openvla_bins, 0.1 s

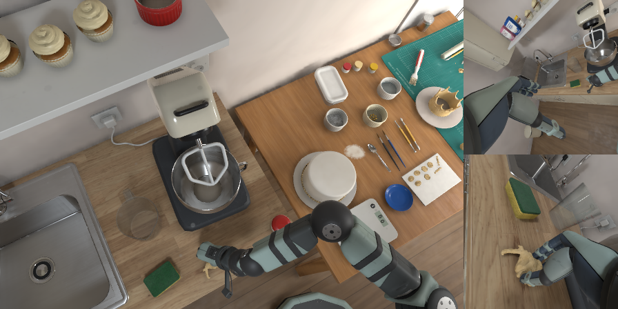R -74 321 1117, -4 37 93, -91 -39 12, 30, tips 13 2 104, 18 43 106, 3 45 107, -11 39 103. L 139 311 457, -4 36 93, 96 29 -7, 81, tips 13 10 103, 18 -89 104, 3 -89 105, -11 -90 102. Camera 2094, 4 -36 -93

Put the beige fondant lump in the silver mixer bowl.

129 127 122 128 128 128 44 128 128 128 128 128 128 128 128 128 128 128 128 128 128 128 128 128 128 255 128 128 128 128 128 128 128 128 128 128 128 128
